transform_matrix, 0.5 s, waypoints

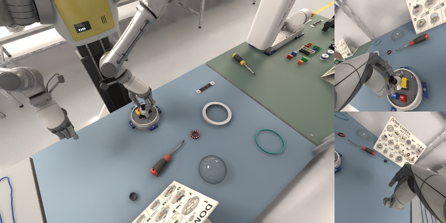R 516 -297 144, 0 1 -100, 100 0 0, 22, tips 14 24 134, 16 77 135, 7 47 80, -11 43 71. L 535 -3 96, 0 0 -100, -83 -56 0, 30, tips 15 -27 134, 25 -74 136, 7 -74 135, -11 -44 71. Base. Camera 1004 -169 705, -50 31 -81, 58 81 -4
right matrix: -0.002 1.000 -0.002 0.516 1.000 0.002 0.005 -0.297 0.005 -0.002 -1.000 0.144; gripper: 0.022; thumb: 0.014 0.024 0.134; index: 0.016 0.077 0.135; middle: 0.007 0.047 0.080; ring: -0.011 0.043 0.071
left matrix: 0.560 -0.829 0.001 0.535 -0.829 -0.560 -0.004 -0.003 0.004 0.001 -1.000 0.096; gripper: 0.030; thumb: 0.015 -0.027 0.134; index: 0.025 -0.074 0.136; middle: 0.007 -0.074 0.135; ring: -0.011 -0.044 0.071
base: 0.000 0.000 0.000

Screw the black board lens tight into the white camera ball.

right matrix: -0.003 1.000 -0.002 0.516 1.000 0.003 0.005 -0.297 0.005 -0.002 -1.000 0.144
left matrix: 0.994 0.114 -0.002 0.534 0.114 -0.994 -0.004 -0.005 -0.002 0.003 -1.000 0.095; thumb: 0.014 -0.027 0.134; ring: -0.011 -0.043 0.072
